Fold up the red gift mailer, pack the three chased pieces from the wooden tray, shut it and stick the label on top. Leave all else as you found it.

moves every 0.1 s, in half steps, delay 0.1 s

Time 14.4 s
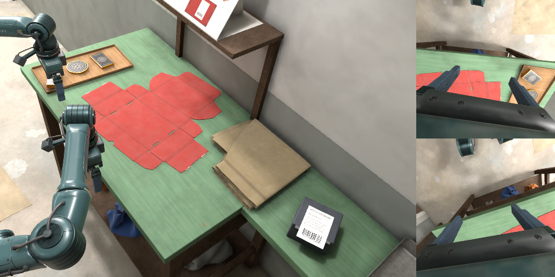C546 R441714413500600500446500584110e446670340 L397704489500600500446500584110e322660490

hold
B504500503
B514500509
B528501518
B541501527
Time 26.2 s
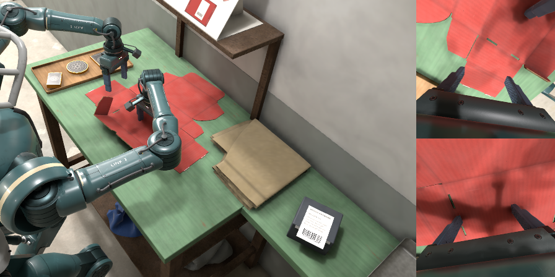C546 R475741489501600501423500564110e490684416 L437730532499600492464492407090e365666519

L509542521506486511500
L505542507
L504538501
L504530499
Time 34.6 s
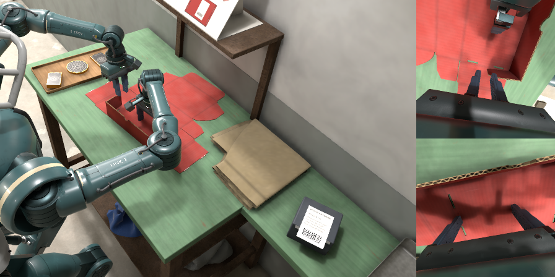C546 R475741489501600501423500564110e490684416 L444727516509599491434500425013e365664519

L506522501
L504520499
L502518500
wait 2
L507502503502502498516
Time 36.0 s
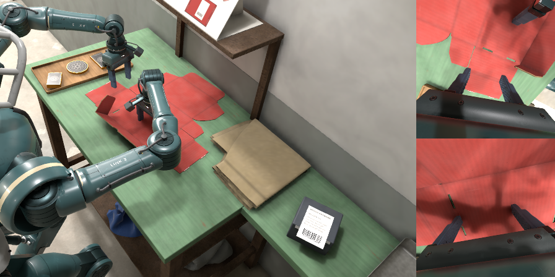C546 R475741489501600501423500564110e490684416 L440726531504599490452493413074e365665519

L509556543509468521500
L512554526509482515500
L508546509
L504538501
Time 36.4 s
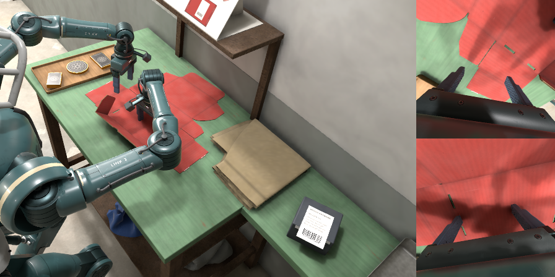C546 R475741489501600501423500564110e490684416 L442737537494600494466492406090e374671517

L504532499
L502522500
hold
hold
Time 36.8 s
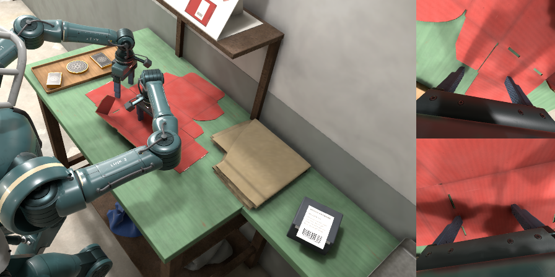C546 R475741489501600501423500564110e490684416 L442740537495600495466494406090e374672517

L507502495
L513500490
L514498488498500500500
L509498492
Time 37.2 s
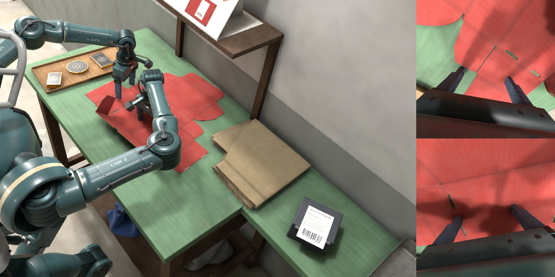C546 R475741489501600501423500564110e490684416 L443740535494600495466493406090e375672517

L509498492
hold
L509498492
L509496492
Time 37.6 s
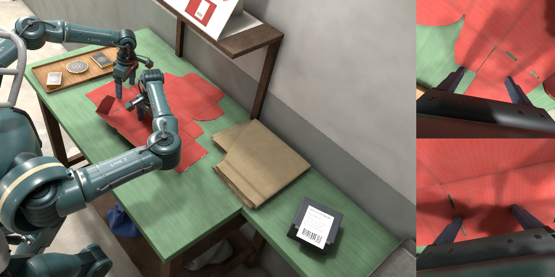C546 R475741489501600501423500564110e490684416 L443740535494600495467494406091e376672516

L509492492
L511488492
L513482490
L512478488
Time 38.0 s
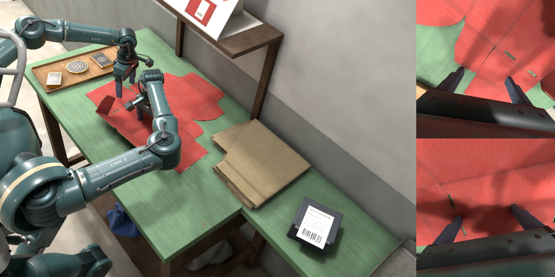C546 R475741489501600501423500564110e490684416 L444737535494600495468494406091e376671516

L514476488
L516478485
L517478483
L519480483
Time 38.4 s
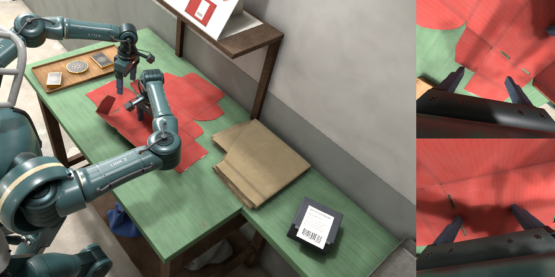C546 R475741489501600501423500564110e491684416 L445732534494600496468494406091e377669515

L519484481
L517490483495504497500
L500496500494502491500
L478500524493500485500
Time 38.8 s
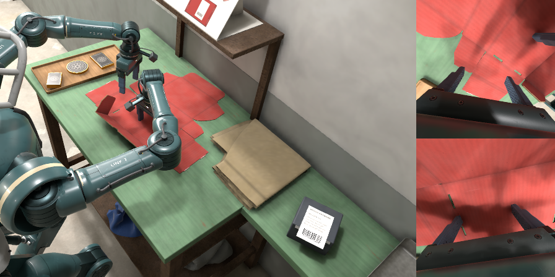C546 R475741489501600501423500564110e490684416 L446729532498600494467494406090e377668515

L470520529491500479500
L476538524490500477500e436516531
L486532514493498485500
hold
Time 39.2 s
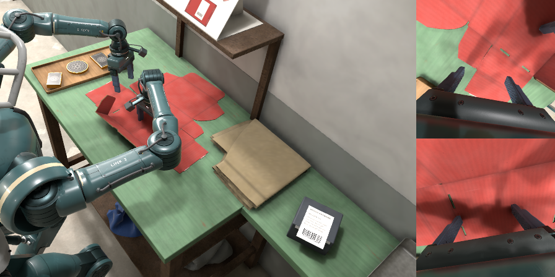C546 R475741489501600501423500564110e490684416 L442734536511599489466493406090e365670521

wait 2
L500502502
hold
L500504502
L501504504
hold
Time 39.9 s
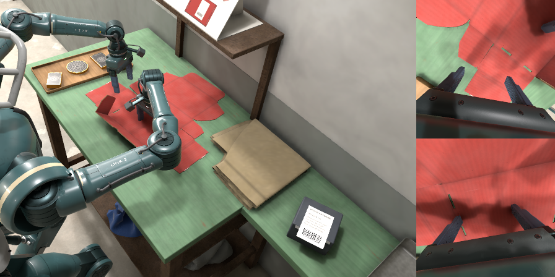C546 R475741489501600501423500564110e490684416 L442734536511599489466493406090e365670521

hold
hold
L504522499496500488500
L506536497492500479500
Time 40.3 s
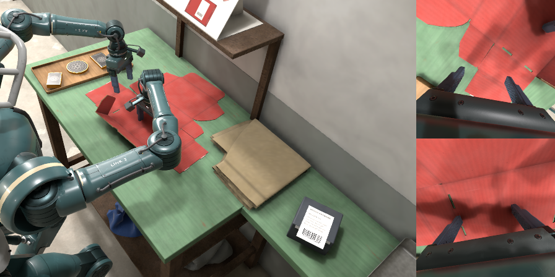C546 R475741489501600501423500564110e490684416 L442735536514598488466493406090e363671521

L513530490490498477500
L525508480491498479500
L530486475492498479500
L534472470492502479500
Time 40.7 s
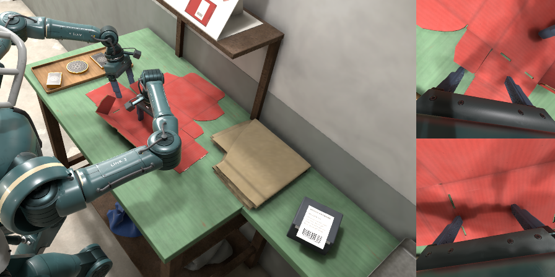C546 R475741489500600501423500564110e491684416 L445737534530594483468493406091e357674524

L537468464491516485500
L535474466493530493500
L535480468496536499500
L536488470498536498500
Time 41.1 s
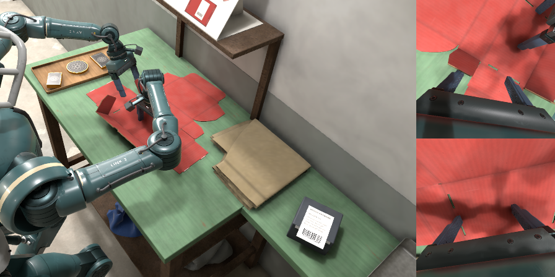C546 R475741489501600501424500564110e490684416 L452731527533591475452493412090e361675523

L540504469498536498500
L538518471498536498500
L538532470498524498500
L536540470
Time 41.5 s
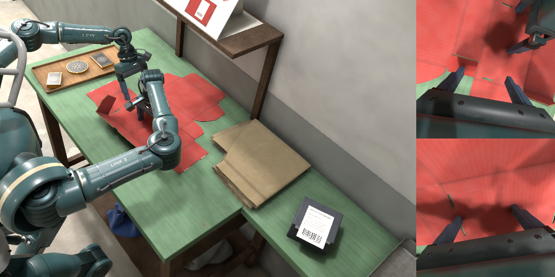C546 R475741489501600501424500564110e490684416 L459733521527590467434492426090e372679519

L525534480
L511516494
L493486517500500502500
L478462538503500506500
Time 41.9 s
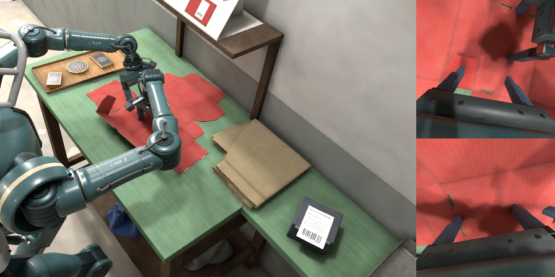C546 R475741489501600501424500564110e490684416 L462736519527590467433492426090e375680518

L474460561510502513500
L477476573517502519520
L494496564518502525500
L504510552516502526500
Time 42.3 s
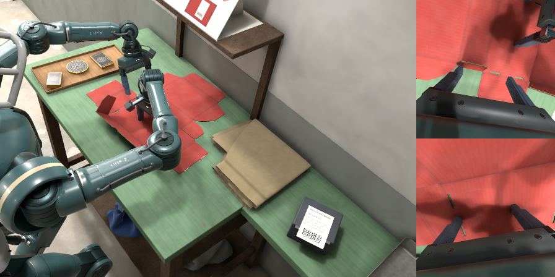C546 R475741489501600501424500564110e490684416 L457730532515596476434492426105e381676514

L512512524514504522500
L513510496509502519500
L509506482506502513500
L497504482
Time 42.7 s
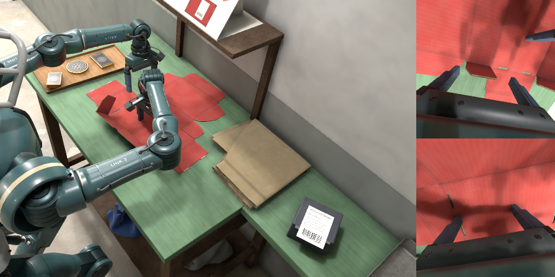C546 R475741489501600501424500564110e490684416 L460732533502598482433488426110e394679504

L488494488500500502500
L488480488498500502500
L490472486496500503500
L487468482494500503500
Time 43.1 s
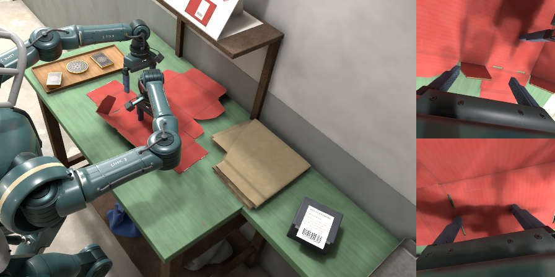C546 R475741489501600501423500564110e490684416 L457728530500598482434487426110e389675508

L478470475495500505500
L470470468495500505500e461466521
L465474461493500505500e455466522
L460480456491500508500
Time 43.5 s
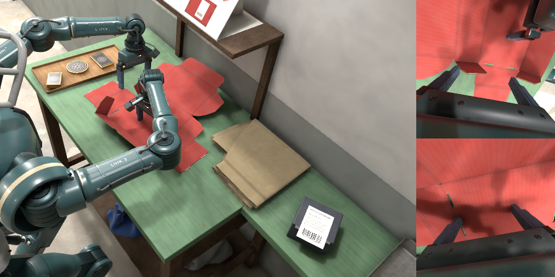C546 R475741489500600500422500563110e490684416 L452721525499598480434484426110e381668512

L455492451491502508500
L455506451
L466512463
L483514481
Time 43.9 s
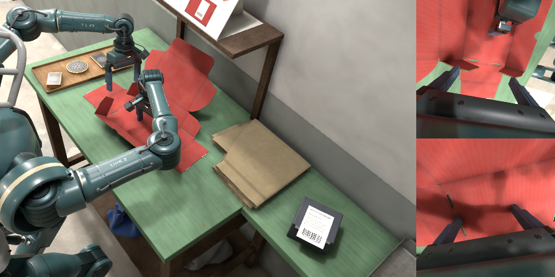C546 R475741489500600501422500563110e490684416 L444719516498598478434482427110e371664517

hold
hold
L497512496495500505500
L485514484493498507500
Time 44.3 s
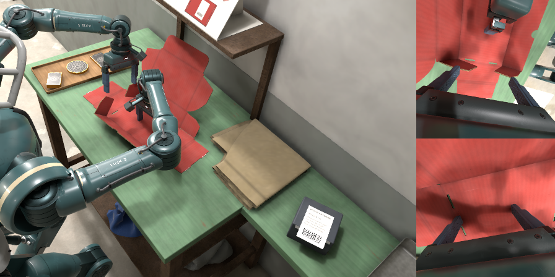C546 R475741489500600501422500563110e490684416 L443719515498598478434482427110e370664517

L477516471491496508500
L480520477500496502500
L492524491511498492496
L498526500518500487500
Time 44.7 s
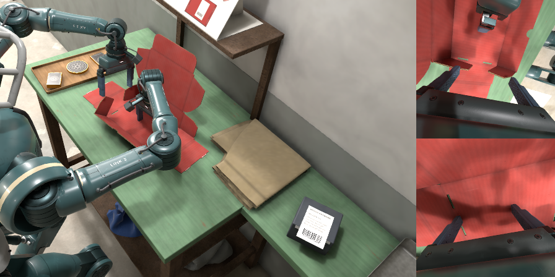C546 R475741489500600501422500563110e490684416 L440721511500598481435486425105e365663519

L500522502516500487485
L503518504
L507524507498500502479
L510526511493500507500
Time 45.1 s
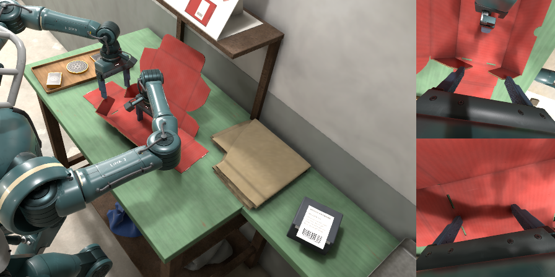C546 R475741489501600501422500563110e490684416 L440722512506599487435494424076e362662519

L510526511493500507483
L510524513
L510522514498500502485
L510528514506500497500
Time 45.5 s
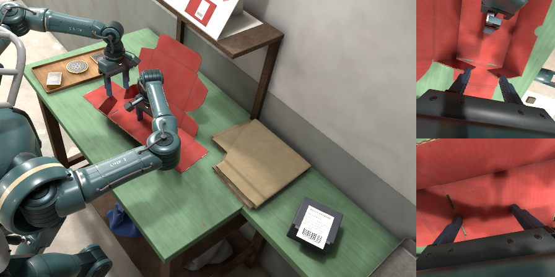C546 R475741489501600501422500563110e490684416 L442723513505599486435492425048e364664519

L510528513511500492483
L510532509509500492500
L509530505506500497484e500502500
L507532505e508504499
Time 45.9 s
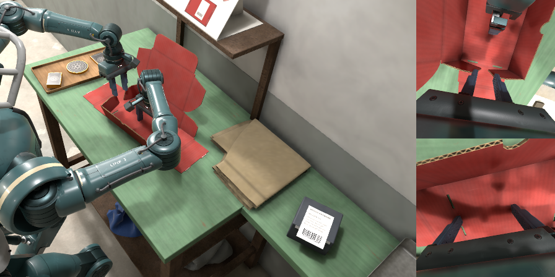C546 R475741489501600501422500563110e490684416 L443725514510599492435500424024e363663519

L507530503500500502485e508506499
L507534505
L507534505
L507530505
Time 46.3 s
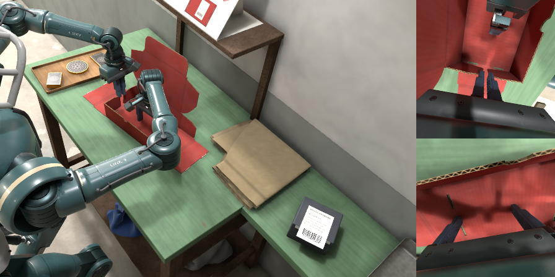C546 R475741489501600501422500563110e490684416 L444727514510599492435501424007e364664519

hold
hold
hold
R500508500
R503490493498504502460
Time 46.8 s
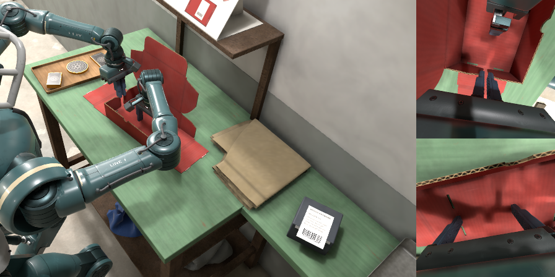C546 R475741489501600501423500563110e490684416 L444727514510599492435500424007e364664519

R519474468501520504460
R535460444505538505460
R541466439510554509460
R536476449510564511460
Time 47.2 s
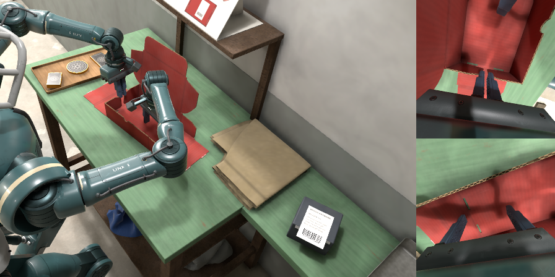C546 R480734479498600505440495580080e497682404 L444727514510599492435500424007e364664519

R534486458509568515460
R534488462508568521479
R537494466507566527500e519508430
R538498471506562534500e514506437
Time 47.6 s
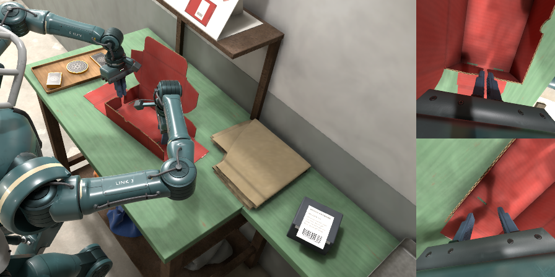C546 R487731471488598514486484598050e502683389 L444727514510599492435500424007e364664519

R539502475502558538500e510516440
R541506477503558542500e507522444
R543508477503556544500
R543508479504554546500
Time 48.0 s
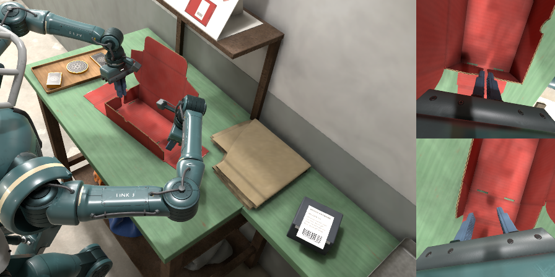C546 R495731465468591527533484593050e504687377 L444727514510599492435500424007e364664519

R541510479504554546500
R542510487505550544500
R556512519510530537500
R568514558519510527500
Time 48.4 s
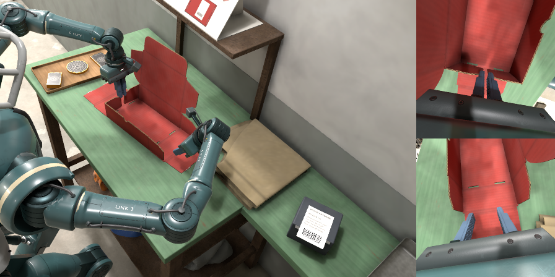C546 R505733463454577544565496576050e504692370 L444727514510599492435501424007e364664519

R566516578519500519500
R552512583514498512500
R519508576509498505500
R476508561
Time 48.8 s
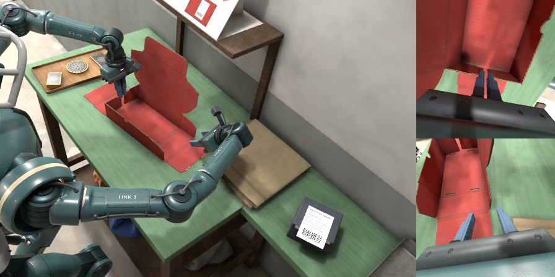C546 R515735479446567552565494576050e501697390 L444727514510599492435500424007e364664519

R448504527501500496500 L501526506
R436500482499500492500
R432498458495502483500
R427496463489504471500e510468427
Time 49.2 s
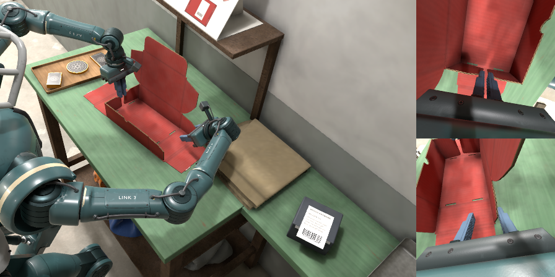C546 R503735478451571551565490575050e503696380 L444727514510599492435500424006e364664519

R424494484486504464500e507456466
R430492503485506456500e504446499
R440494520484508454500
R451494536488510453500
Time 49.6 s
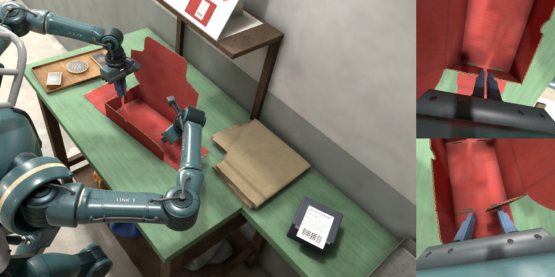C546 R488733477477586545564479574050e504686378 L444727514510599492435500424006e364664519

R467498546493510457500
R482500554498508462500
R504502526502502489500
R527506469507492531500
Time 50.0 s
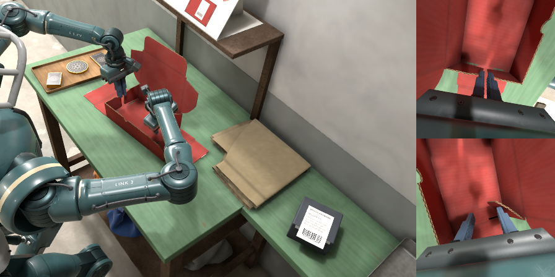C546 R483732485500590543561466571049e502680390 L444727514510599492435500424007e364664519

R556508420508486560490
R577508398505488568500
R572506397502490564500
R551506404505494554500
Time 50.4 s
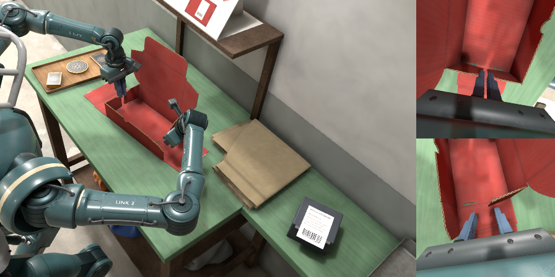C546 R496733466460580545565490575039e504690369 L444727514510599492435500424007e364664519

R512504415504496538500
R468504428501498518500
R441502459
R439502502
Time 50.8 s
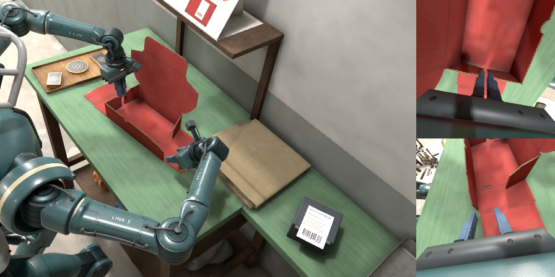C546 R492733452447571546565499576039e501693355 L444727514510599492435501424007e364664519

R466502542e507496531
R509502569
R533502580495500495500
R523504581486502486500
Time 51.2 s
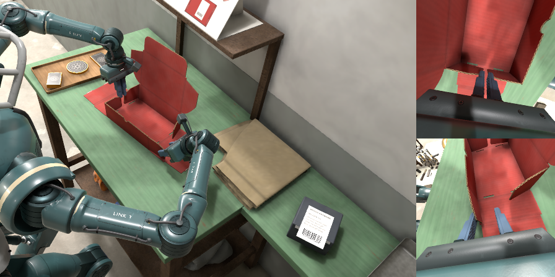C546 R491733463447572545565500576040e503692366 L444727514510599492435501424006e364664519

R500500577482502475500
R479494568485502468500
R467492556487502468515
R461494549487502472500
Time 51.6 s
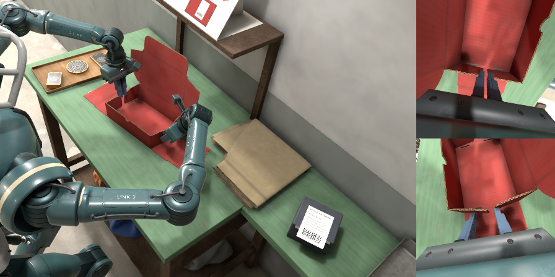C546 R488732476463586535565496576043e503687383 L444727514511599492435501424007e364664519

R462500543489502480527
R461502535
R470502527498502498524
R479504518e495494519
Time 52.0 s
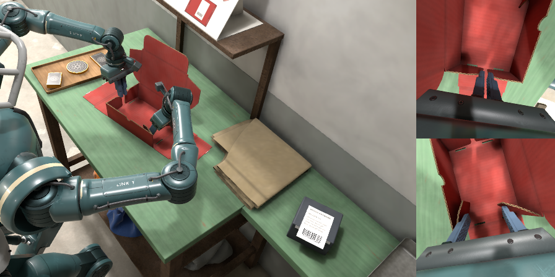C546 R480732484471591531565495576079e501684393 L445727514511599492435501424007e364664519

R488504512500500500518e497494509
R491502508e499498504
hold
R500502500
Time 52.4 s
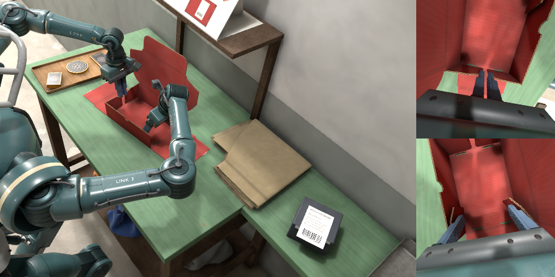C546 R479732485472591531565495576096e501683394 L445727514511599492435501424007e364664519

R509502492500500502490
R525502478500500502490
R546504462498500498490
R563504449495500493490
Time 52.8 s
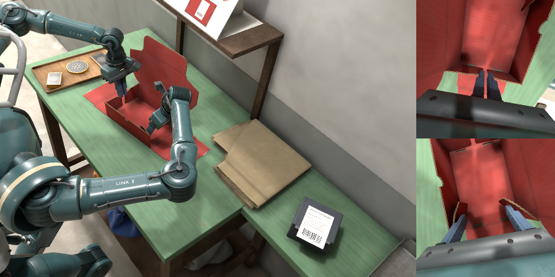C546 R483732481471591531565495576083e502683390 L444727514511599492435501424007e364664519

R569504438487518496460
R565504428478550504460
R557504430473574510463e505482442
R551506439474582512500e502484451
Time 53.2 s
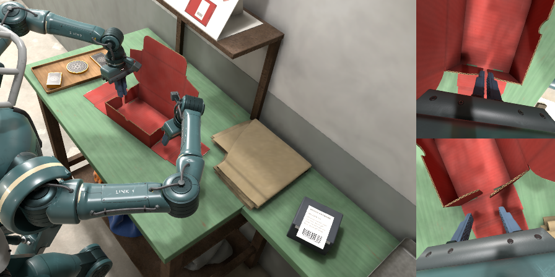C546 R496732466479594526585505552049e504681378 L445727514511599492435501424007e364664519

R547506454474582512500e499484470
R545508468473584510500
R541508479475584508500
R540508483475584508500
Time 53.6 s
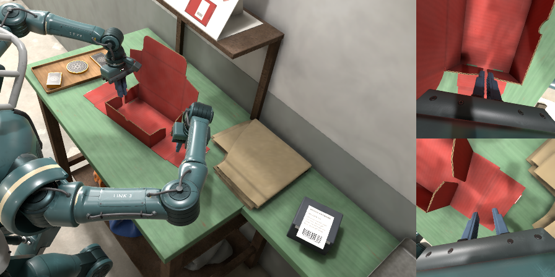C546 R506734458485597520598517493030e503679374 L444727514511599492435501424007e364664519

R538508486475584508500
R539510488475584508500
R531516489478566504500
R517526495486532498500
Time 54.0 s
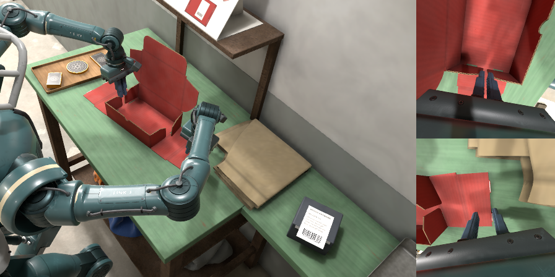C546 R513735455488599511577516438030e503677377 L444727514511599492435501424007e364664519

R504534499493508495500
R500536502
R500528502
hold
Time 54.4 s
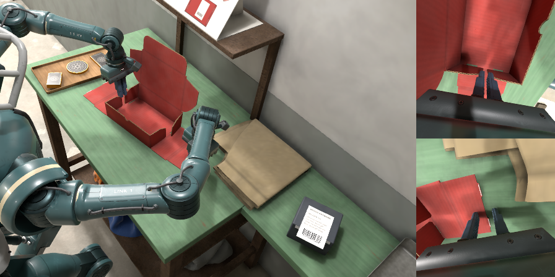C546 R514741455491599508575512435030e503679378 L444727514511599492435501424007e364664519

hold
R503506518500498502500
R504502534500496502500
R500502535
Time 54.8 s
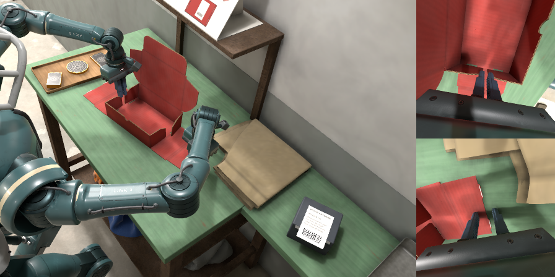C546 R514741458491599508576512436030e503679381 L444727514511599492435501424007e364664519

R495500519
R493500509
R495500507
R495500507
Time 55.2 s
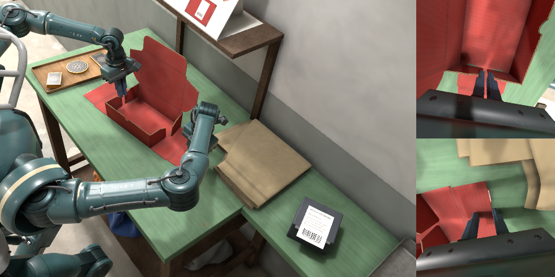C546 R513741460491599508576512436031e503679383 L444727514511599492435501424007e364664519

R495498507
R495492507
R495486507
R491476510
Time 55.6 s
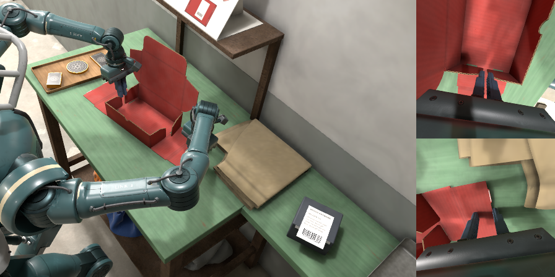C546 R513739460491599507576512436031e503678384 L445727514511599492435501424007e364664519

R488468512
R484464515
R481466517
R484470515
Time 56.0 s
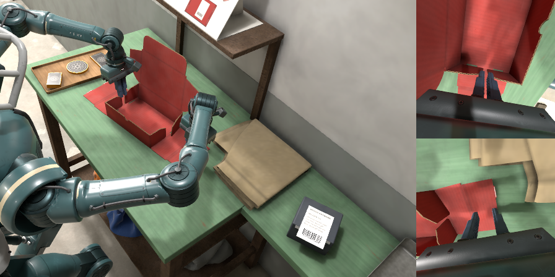C546 R510731463491599508576512437030e502676385 L444727514511599492435501424007e364664519

R483472517
R481478519
R484482515500500500470
R513482492502500500500
